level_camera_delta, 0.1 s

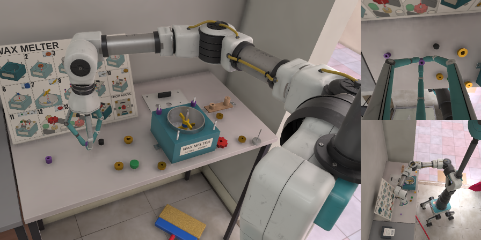R -197 704 691, -1 100 0, 100 1 -9, 12, tips 0 -10 199, 11 7 199, -12 7 199. Base. Camera 753, 8 64 77, 99 -13 0

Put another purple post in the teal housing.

R567471503499504499488t500510497i485492494m513493495 B500500500
